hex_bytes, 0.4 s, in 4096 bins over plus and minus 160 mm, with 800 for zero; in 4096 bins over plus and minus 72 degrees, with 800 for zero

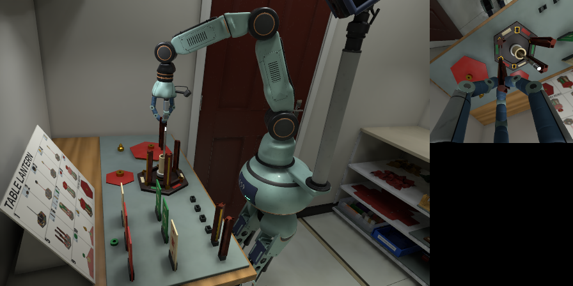R -159 369 1012, 0 100 -1, -62 -1 -79, 8, tips 0 -13 145, 12 6 146, -9 5 146. Base. Camera 626, 5 40 91, 99 -13 0

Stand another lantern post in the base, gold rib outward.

7B87F4A7F7FF7F47FFF78800800800800800800800800800800800800
